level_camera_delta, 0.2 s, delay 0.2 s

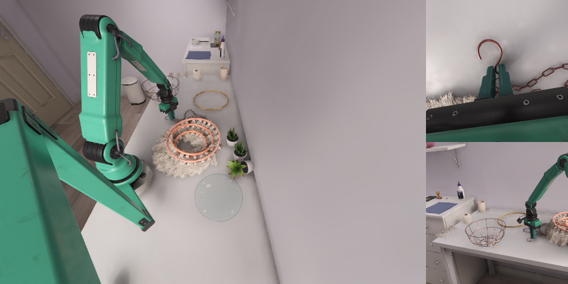R -257 563 715, 0 100 0, 48 0 87, 8. Camera 585, 0 74 67, 100 0 0

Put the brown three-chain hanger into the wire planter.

R498398497500492500492
